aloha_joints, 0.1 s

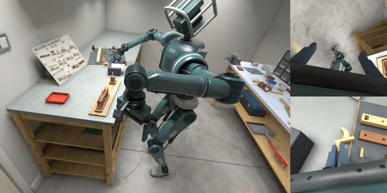R joints 86 76 -119 74 -37 23 -74, 534 -523 36, 67 21 -72, 48 -86 19, 7. L joints 9 107 -4 93 -73 95 -133, 353 535 268, -1 0 -100, 71 -71 -1, 110. Torso joints 428. Base. Camera 383 916 690, -13 -80 -58, -99 9 10
[0.158, 1.874, -0.066, 1.626, -1.270, 1.658, -2.324, 1.00, 1.508, 1.331, -2.075, 1.289, -0.649, 0.394, -1.291, 0.06, 0.428, 0.000, 0.000, 0.000]

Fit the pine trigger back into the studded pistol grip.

[0.161, 1.874, -0.068, 1.627, -1.270, 1.658, -2.324, 1.00, 1.547, 1.343, -2.093, 1.306, -0.691, 0.404, -1.249, 0.00, 0.428, 0.000, 0.000, 0.000]
